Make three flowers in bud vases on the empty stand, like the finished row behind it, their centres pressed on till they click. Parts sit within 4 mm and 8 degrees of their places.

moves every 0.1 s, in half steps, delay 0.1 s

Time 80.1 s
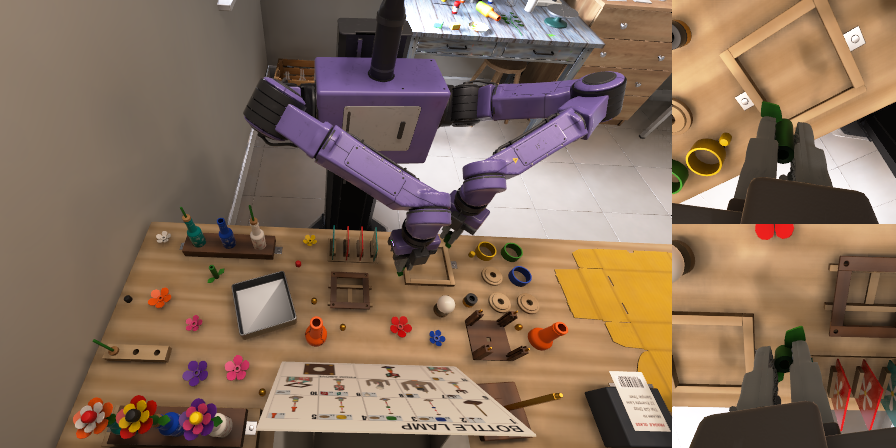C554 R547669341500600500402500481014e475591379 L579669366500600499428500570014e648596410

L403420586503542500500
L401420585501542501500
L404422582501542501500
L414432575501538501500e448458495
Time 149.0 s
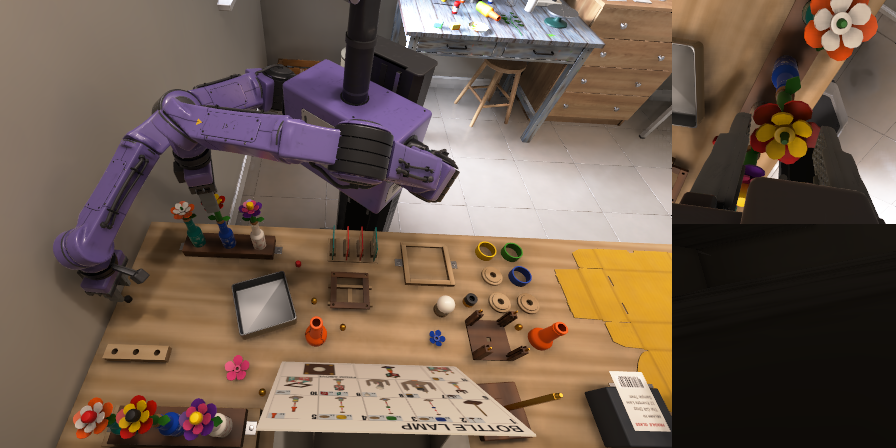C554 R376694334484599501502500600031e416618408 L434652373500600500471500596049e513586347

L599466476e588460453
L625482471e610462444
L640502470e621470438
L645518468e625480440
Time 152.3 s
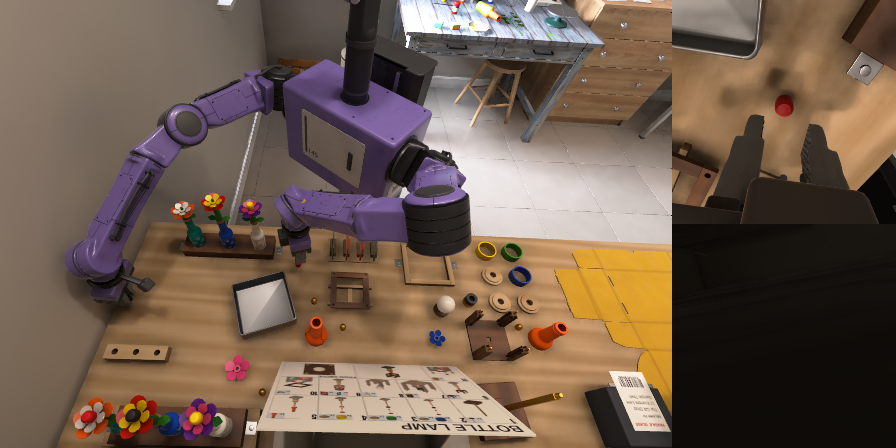C554 R375705334484599501503500600016e417625406 L484694362500600500472500596031e541593321

R500498500
R500486500
R503470503500498500500
R520450514500494500500e481442529
R541434527500488500500e475410552
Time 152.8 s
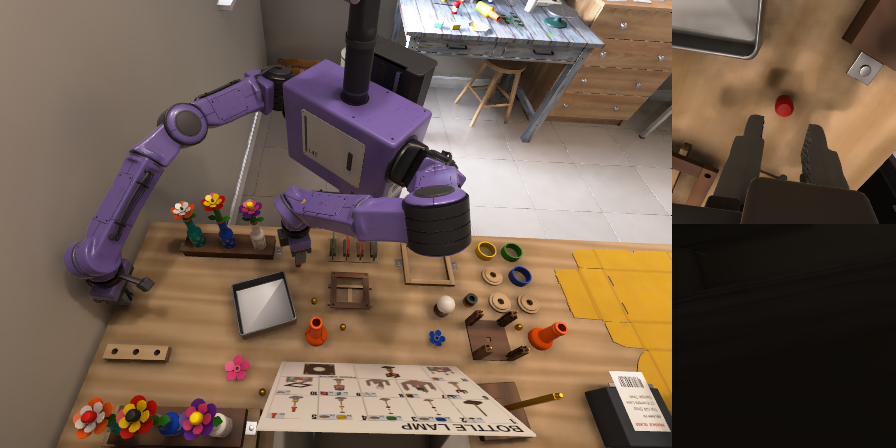C554 R375704334484599501502500600016e417624406 L484694362500600500472500596031e541593321

R564418543500480500500
R577408553500476500500
R585402559501474499500
R588400562501472499500
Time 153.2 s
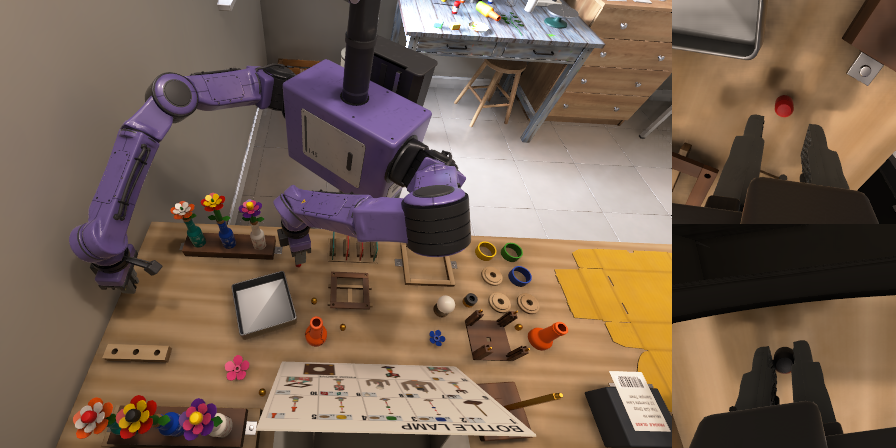C554 R382693338484599499494500600016e413609415 L484694362500600500472500596031e541593321

R588400562501472499500e503404583
R588398562501472499500e504414585
R588398562501472499500e509424584
R590398561501472499500e513430582
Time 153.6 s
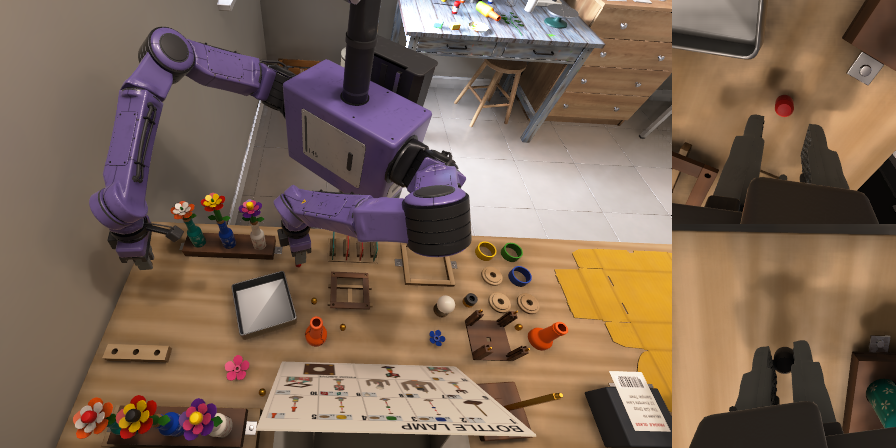C554 R395678347484599496480501598016e414593427 L484694362500600500472500596031e541593321

R590400561501472499500e517438581
R590400561503472500500e519444579
R588398562503472500500e523450578
R588400562503472500500e524456577
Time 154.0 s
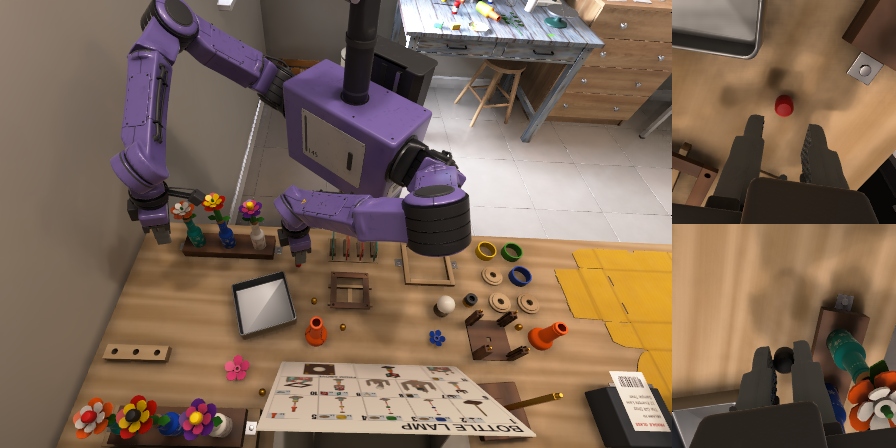C554 R409663356485599494466501594016e416582440 L484694362500600500472500596031e540593321

R591404565501472499500e524460577
R594414565501472499500e523466572
R587436561501474499500e519476563
R577462553503476500500e513484548
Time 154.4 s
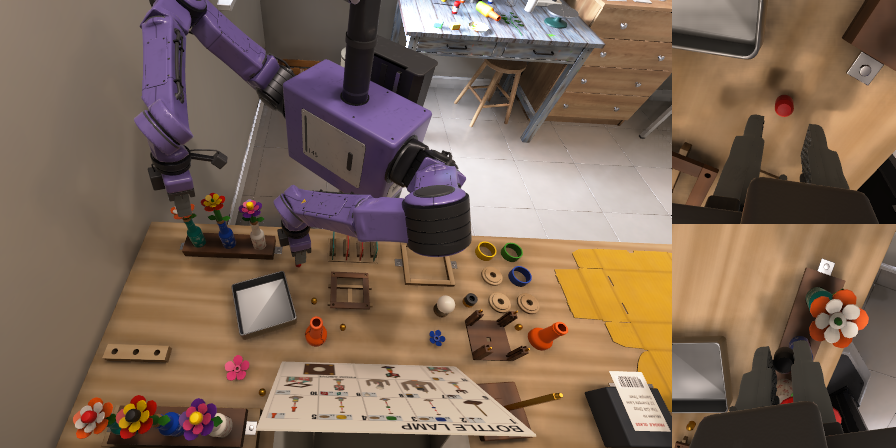C554 R422648366486599492453501588016e419576452 L484694362500600500472500596031e541593321

R552482536
R531494520501490499500
hold
hold
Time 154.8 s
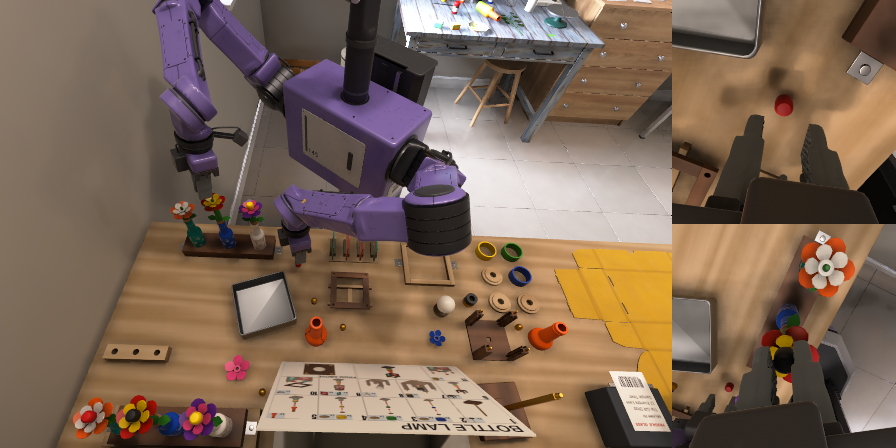C554 R432643372486599491444500583016e421574458 L484694362500600500472500596031e540593321

hold
hold
R504506504
R510512507
R510518507
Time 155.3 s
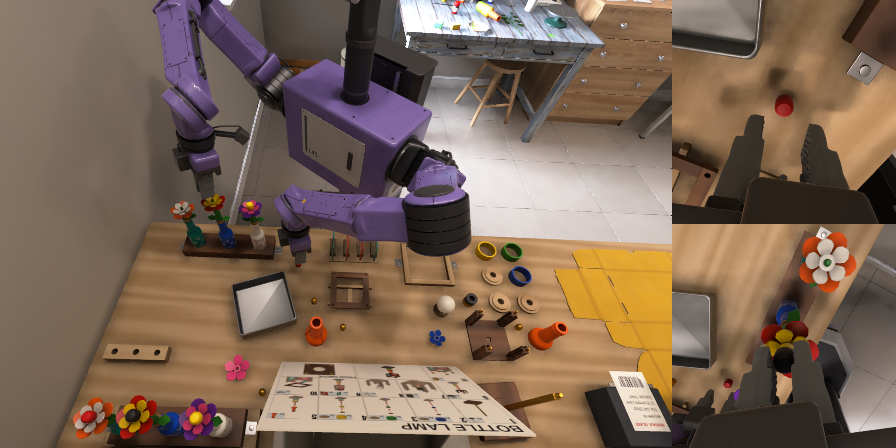C554 R433643373487599491443500582016e421574458 L484694362500600500472500596031e540593321

R508520506
R503518503
R501518501
R500516500
